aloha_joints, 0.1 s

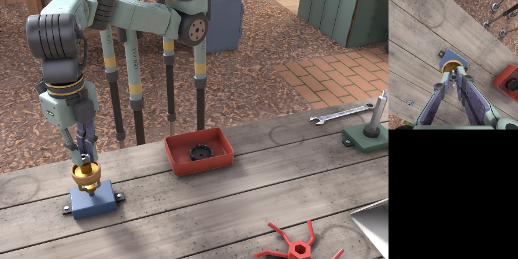R joints 80 115 -94 56 -67 101 136, 624 -487 147, 0 0 -100, -35 94 0, 14. Torso joints 606. Camera 1230 -616 648, -67 43 -61, 54 84 0
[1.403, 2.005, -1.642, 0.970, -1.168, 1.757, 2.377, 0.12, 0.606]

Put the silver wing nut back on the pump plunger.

[1.399, 2.001, -1.636, 0.963, -1.177, 1.770, 2.759, 0.00, 0.605]
